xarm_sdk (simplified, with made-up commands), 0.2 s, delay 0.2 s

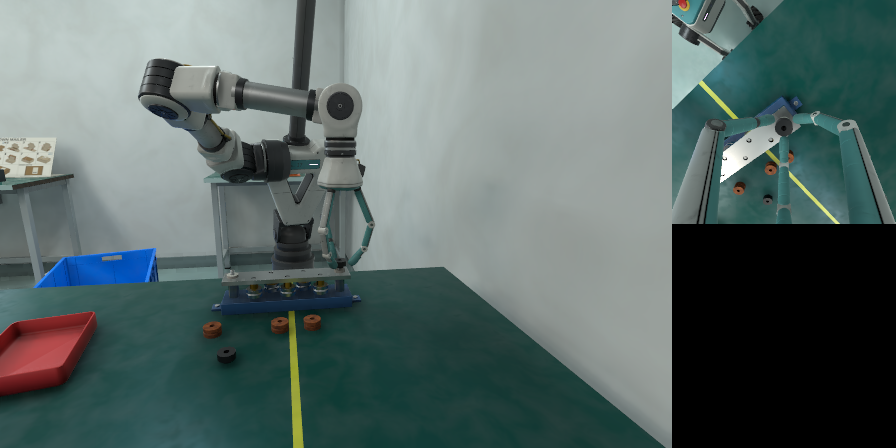R 660 -83 88, 0 0 -100, 99 14 0, 33, tips 0 -23 199, 20 11 200, -20 12 199. Base. Camera 1295 -349 329, -90 37 -24, 38 93 0
arm.set_servo_cartesian([659.8, -82.7, 88.1, 180.0, 0.1, 97.9])
arm.set_gripper_position(159)
arm.move_thumb(0.0, -22.6, 199.2)
arm.move_index(20.0, 10.9, 199.7)
arm.move_middle(-19.6, 11.5, 198.8)
base.move(0.0, 0.0, 0.0)

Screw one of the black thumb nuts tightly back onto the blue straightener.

arm.set_servo_cartesian([660.1, -82.6, 88.0, 179.9, 0.0, 161.0])
arm.set_gripper_position(167)
arm.move_thumb(0.0, -23.6, 199.2)
arm.move_index(20.9, 11.3, 199.6)
arm.move_middle(-20.6, 11.5, 199.8)
